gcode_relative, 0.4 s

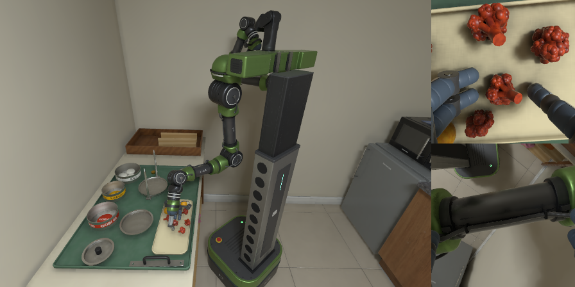R 276 -196 1514, 0 0 -100, 100 0 0, 126, tips 0 -75 146, 12 74 147, -12 74 147. L 55 548 850, 0 0 -100, -63 77 0, 48, tips 0 33 145, 12 -32 147, -12 -32 147. Base. Camera -605 895 1697, 65 -59 -48, -66 -75 3

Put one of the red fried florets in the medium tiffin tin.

T1 G91 G1 X-0.1 Y-0.3 Z0.0
T2 G91 G1 X0.0 Y0.0 Z0.0 A0.0 B0.0 C0.0 S41.0
T2 M100 (thumb) 0.0 -5.0 -0.1
T2 M100 (index) 0.0 4.3 0.1
T2 M100 (middle) 0.0 6.2 -0.2
